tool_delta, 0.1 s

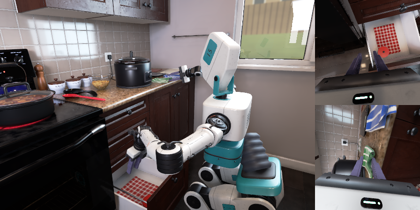R 85 284 1592, -81 26 52, 22 97 -14, 32. L -154 646 903, -30 93 22, 60 0 80, 45. Base. Camera 1226, -1 31 95, 100 3 0

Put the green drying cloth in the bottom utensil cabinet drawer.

R501499504500500500500 B500500500
